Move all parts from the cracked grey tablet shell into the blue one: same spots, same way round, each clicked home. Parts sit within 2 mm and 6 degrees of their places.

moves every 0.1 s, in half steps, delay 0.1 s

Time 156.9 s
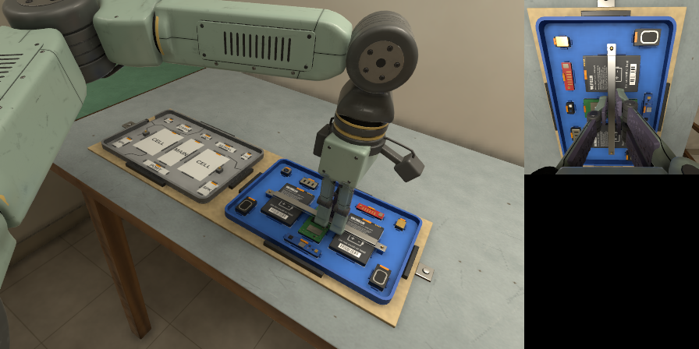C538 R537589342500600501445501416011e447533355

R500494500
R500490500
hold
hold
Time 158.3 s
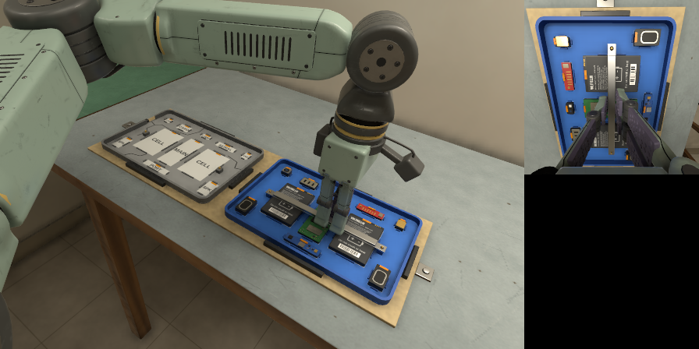C538 R537589342500600500445500417015e447533354

hold
hold
hold
hold
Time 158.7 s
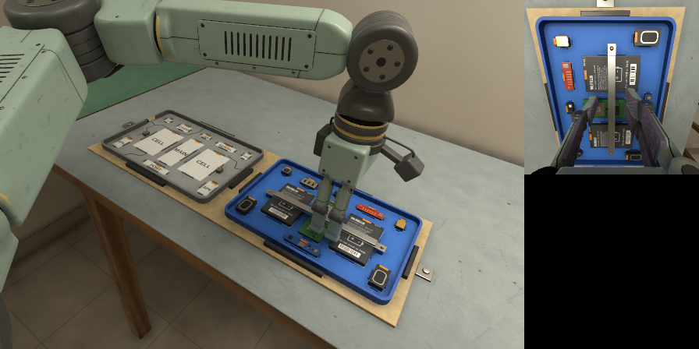C538 R537589342500600500445500417044e447533354

hold
R500490500
R500474500
R497462499502500499500
R492464496506500494500
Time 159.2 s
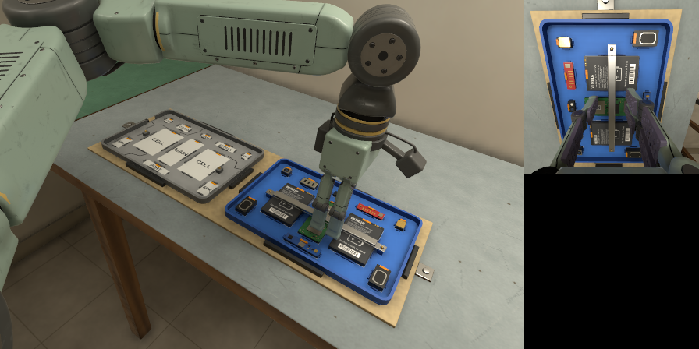C538 R537586342500600500445500417044e447532354

R482456491517500483500
R467436484530500470500
R459424478538500463500
R456424477539500461500e399484465
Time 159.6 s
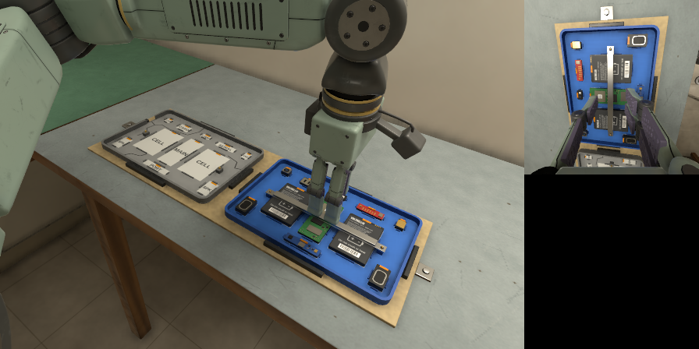C538 R533575340513598513446518418044e438526351

R462440482534500465500
R470460487527500474500
R482478491517500483500
hold
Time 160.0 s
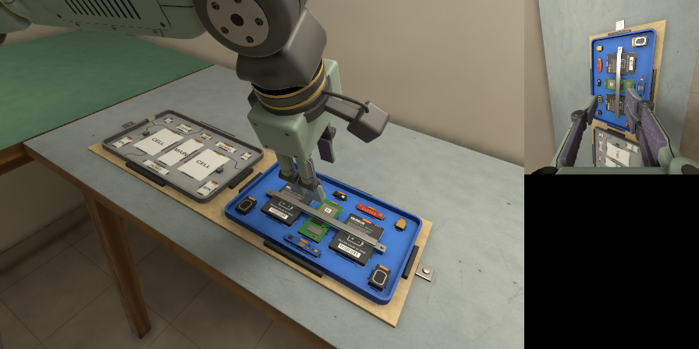C538 R525562336536585537455551427044e419524344

hold
hold
R500500500
hold
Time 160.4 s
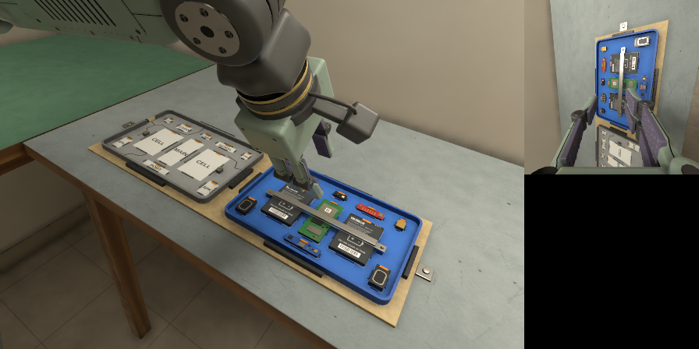C538 R524561335539583540457555428044e417525344

hold
hold
hold
hold
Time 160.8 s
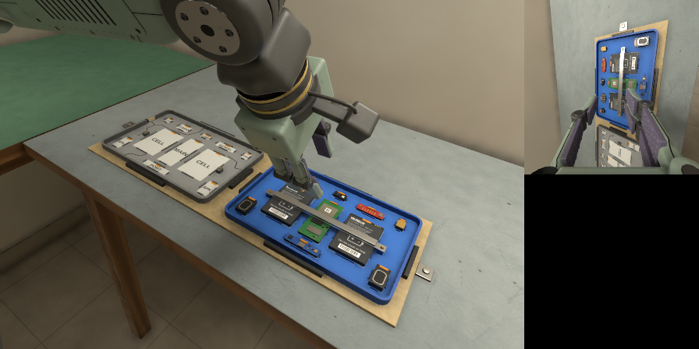C538 R524561335539583540457555428044e417525344

hold
hold
hold
hold
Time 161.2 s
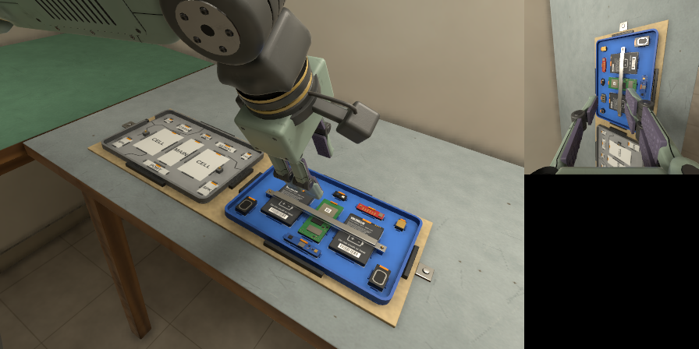C538 R524561335539583540457555428044e417525344

done
